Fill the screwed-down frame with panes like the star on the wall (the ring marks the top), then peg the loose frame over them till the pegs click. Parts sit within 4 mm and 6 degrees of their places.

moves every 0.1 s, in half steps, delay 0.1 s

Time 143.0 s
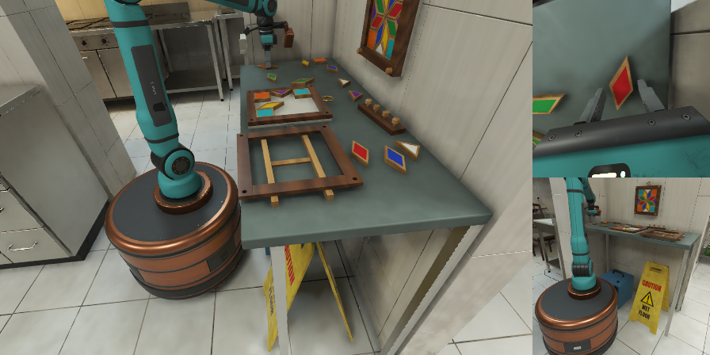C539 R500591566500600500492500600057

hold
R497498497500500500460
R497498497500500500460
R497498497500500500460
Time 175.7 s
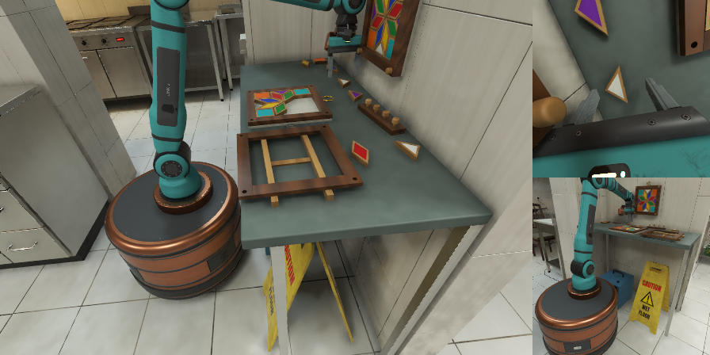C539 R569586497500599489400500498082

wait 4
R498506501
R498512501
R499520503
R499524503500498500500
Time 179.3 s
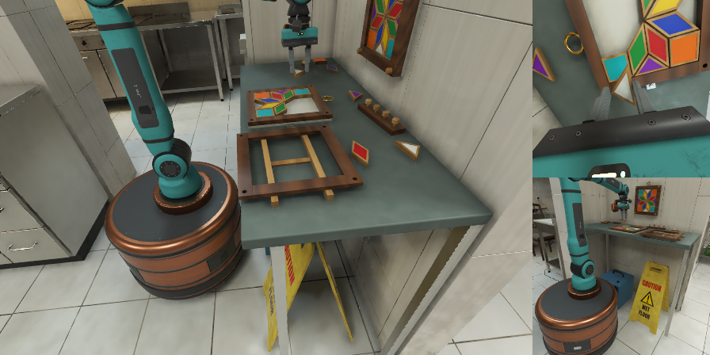C539 R525574479501599490400501496039

R376498417
R376498419499498503500
R376498419
R376498419499498503500
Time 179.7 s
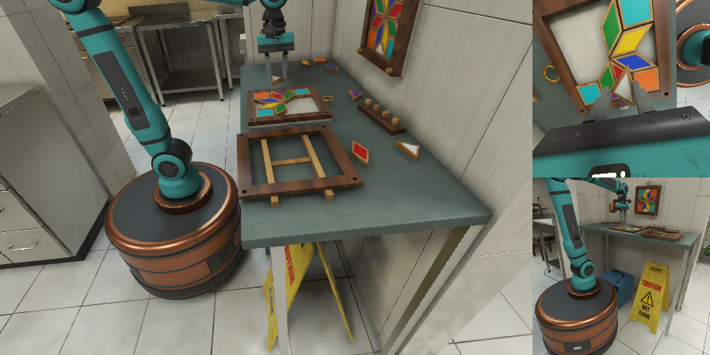C539 R503574464501599490400500494039

R381498422500498500500
R393496426500498500500
R431498446
R485498473498498501500
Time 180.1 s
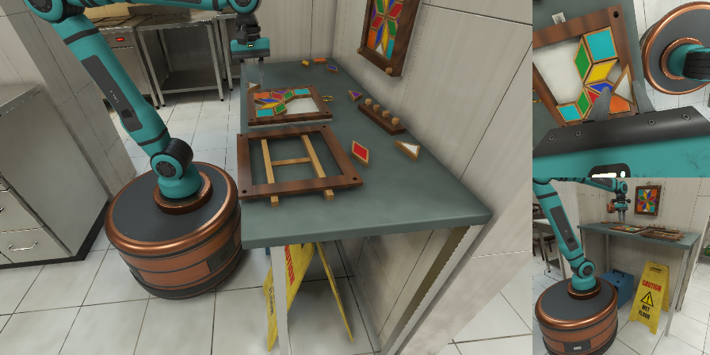C539 R486574453501600490400500493039

R530508497
R554518511
R548532512
R530544509
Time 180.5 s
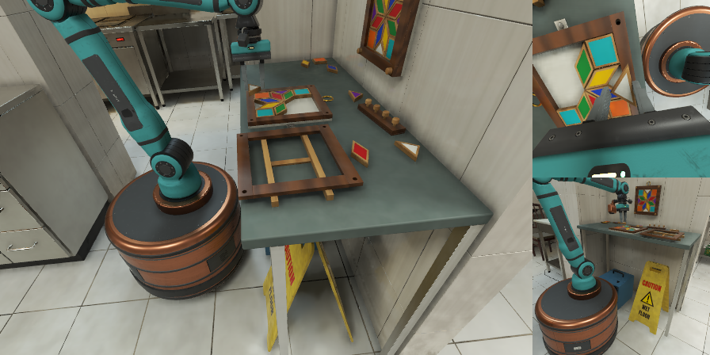C539 R491577453500599489400499492039

R514546504
R503538501
R500524500
hold
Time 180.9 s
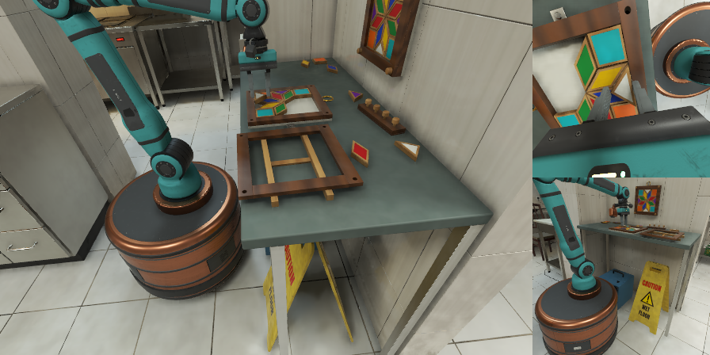C539 R493583453501599489400500492039

hold
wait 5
R496502501500502500500
R497506503
R497512503
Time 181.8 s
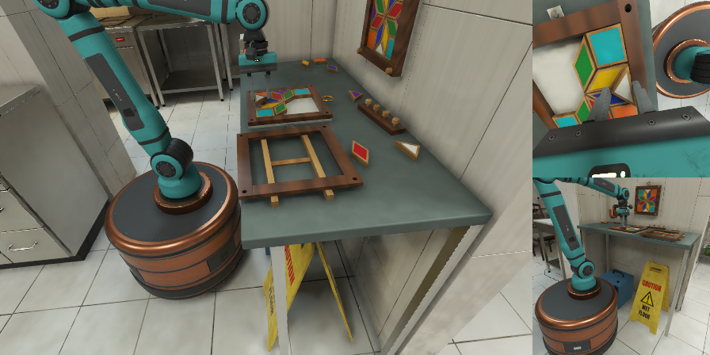C539 R493584453501599489400500493039

R498514501
R498516501
R497514499
hold
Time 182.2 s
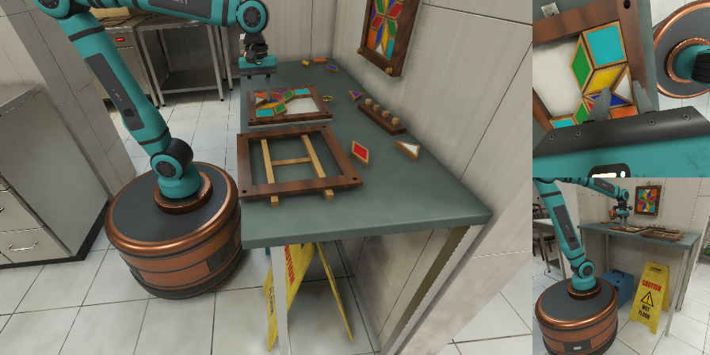C539 R493587454500599489400500493039

R497506499500500500510
R498502501500500500505
hold
hold
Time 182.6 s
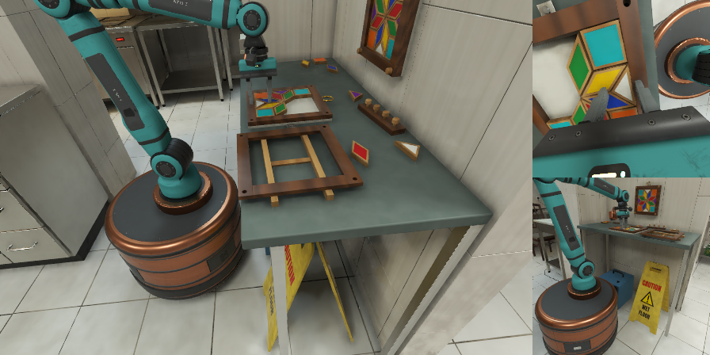C539 R493588453500599489400500493044

R498496501
R498488501
R502478506500498500500
R512470524500492500500
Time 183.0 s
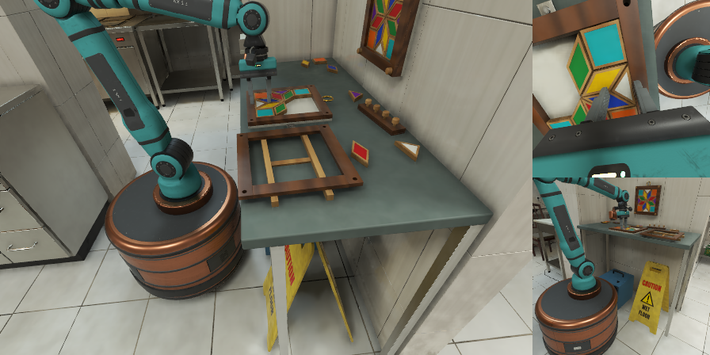C539 R493587454500599489400500493044

R525468547499482498504
R543474577497472499500
R556484600496464499506
R565494614496458499500
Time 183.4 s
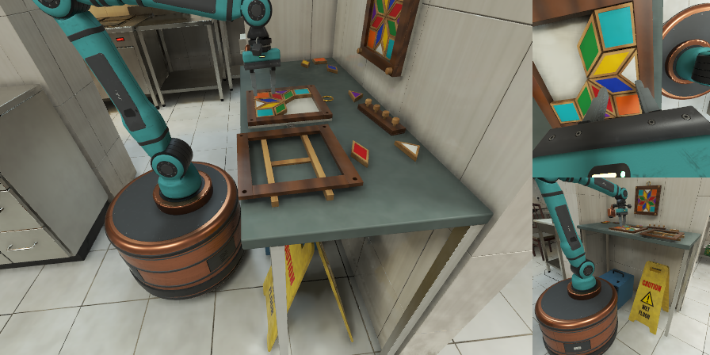C539 R499583463502599488402500480050

R567498622497456499500
R566498624497454499500
R568498625497454497505
R568498625497454497500
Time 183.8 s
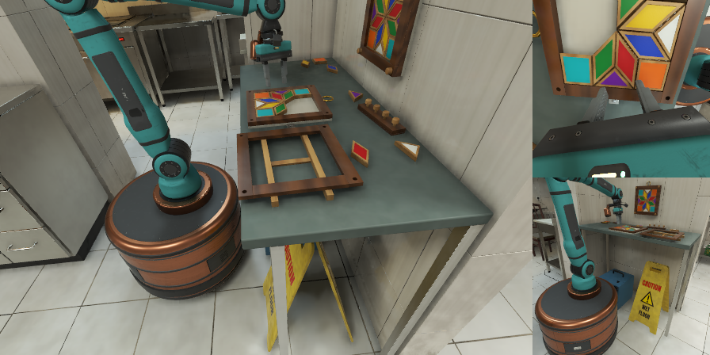C539 R510583483506599486410499457055

R570498625499454496500
R568498625499454496500
R568498625499454496505
R568498625497454497500
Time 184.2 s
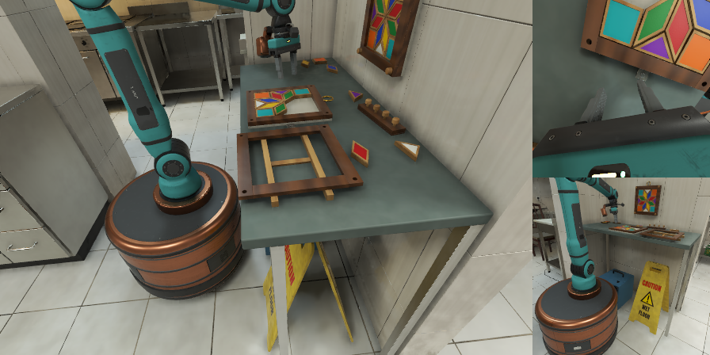C539 R521583503511599487423500436060

R570500625497454497500
R570500625499454496500
R570500625499454496504
R568498625499454496500
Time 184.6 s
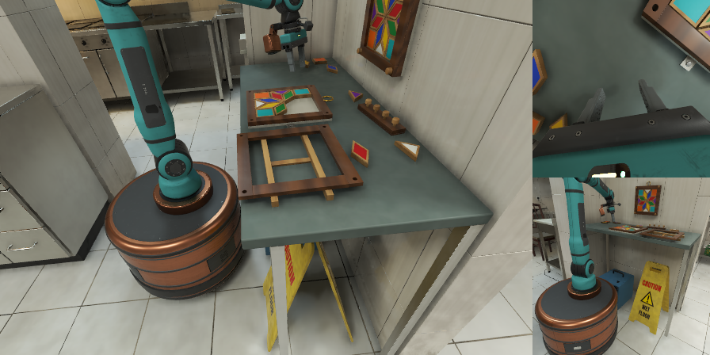C539 R533583522515598488442499419064

R568498623499454496503
R568498623501454496500
R570498623500454494500
R570498623500454494500
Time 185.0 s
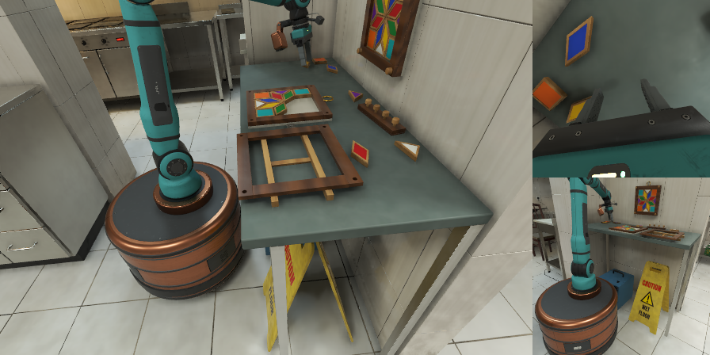C539 R544583542520598492464500407067

R569498621500454494505
R568498623501456496500
R567498620501456496500
R561502609501460496500
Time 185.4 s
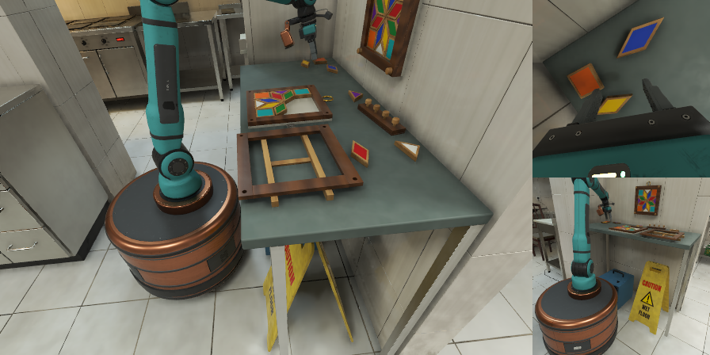C539 R555583562524597497488500401072

R551506591501466496500
R534510563501476496500
R520510536501486497500
hold
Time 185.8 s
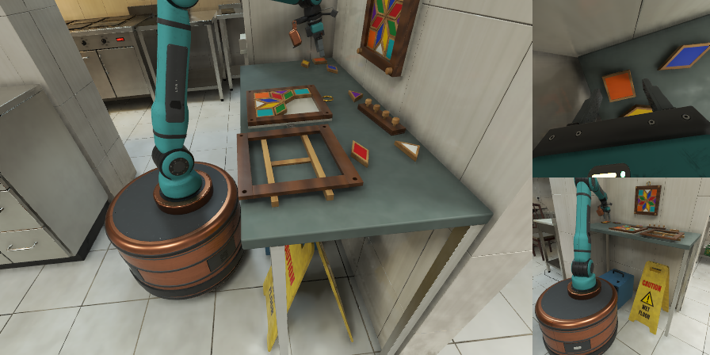C539 R562585575526597501504499400072

hold
R500498500
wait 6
R498496494
hold
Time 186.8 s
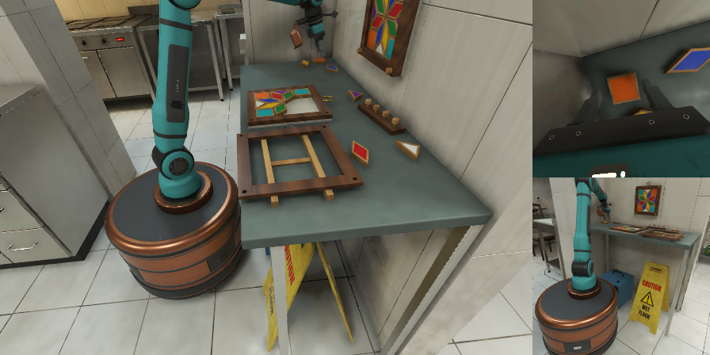C539 R563585575526597501505500400072

hold
hold
hold
R497504499
R497512497500498500500
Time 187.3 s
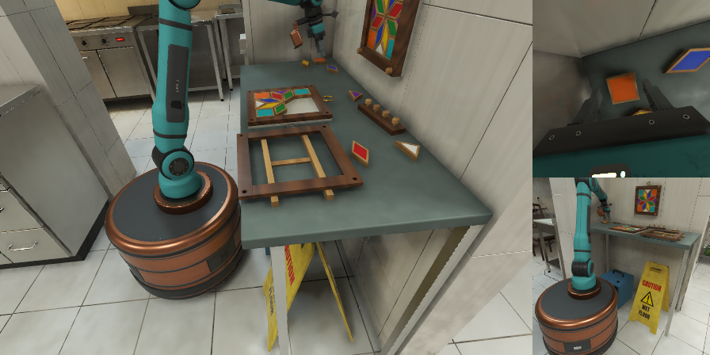C539 R563585575526597501505500400072

R496518495
R496522495
R497522497
R497520497
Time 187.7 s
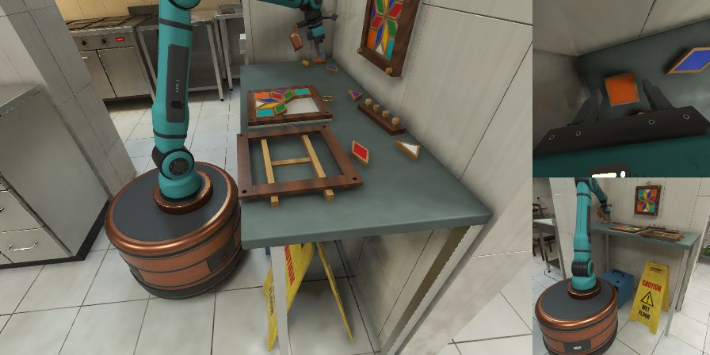C539 R562589575526597501506500400072

R497512499
R497506499
hold
R499498498500500500460
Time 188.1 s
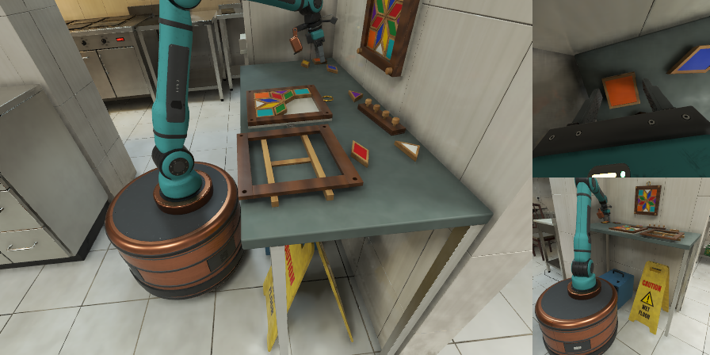C539 R562591575526597501506500400072

R499498498500500500460
R499496498500500500460
R497496499502500499490
R497494499502500499490
R497486497500500500490
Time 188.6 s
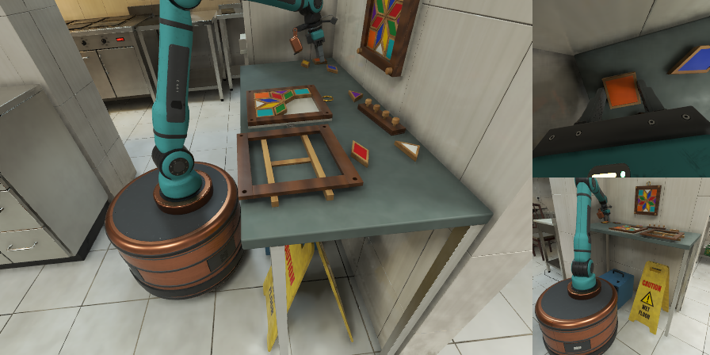C539 R562591575526597501506500400056

R499474496
R498454492
R495440485500504500500
R489440459502512499500
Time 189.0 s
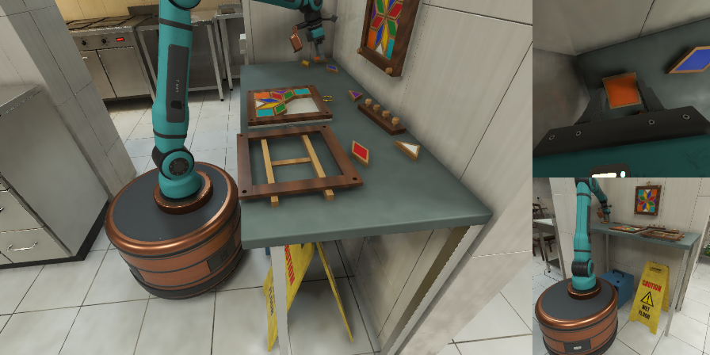C539 R562587574525597501506500400056

R482452430502522499500
R477470398500532500500
R470484377500540500500
R469494365500544500500
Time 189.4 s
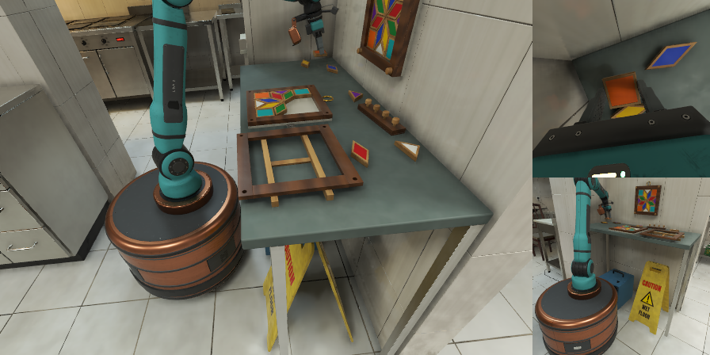C539 R560580563526597499494500400056

R467496360500546500500
R466496358497546499500
R467496360498546501500
R467498360498546501500
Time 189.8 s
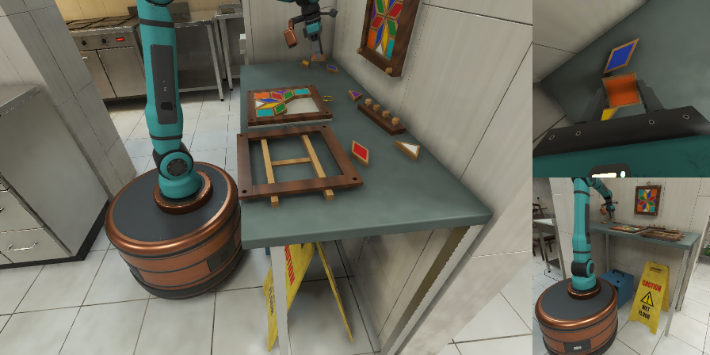C539 R555580541525597493469501405056

R467498360498546501500
R467498360500546500500
R467496360500546500500
R467496360500546500500
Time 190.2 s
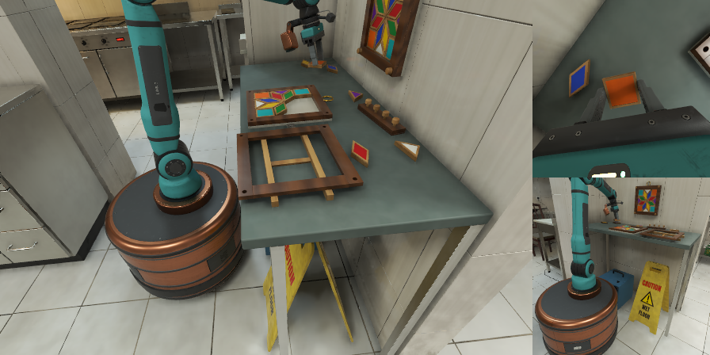C539 R550580522522597487449500414056

R467498360498546501500
R467496360498546501500
R467498360498546501500
R467496360500546500500
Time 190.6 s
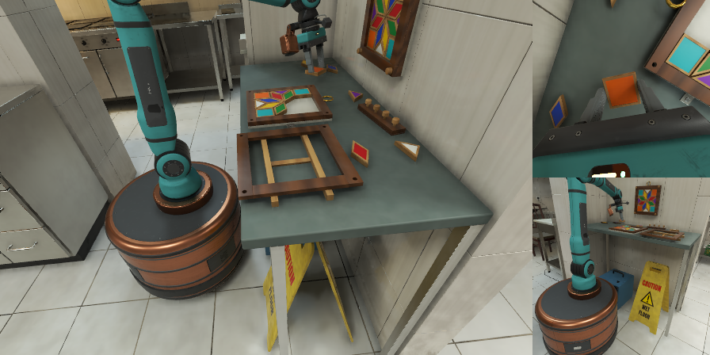C539 R545580497517597482427500432056

R467498360500544500500
R467498360498544501500
R467496361498544501500
R467496361498546501500
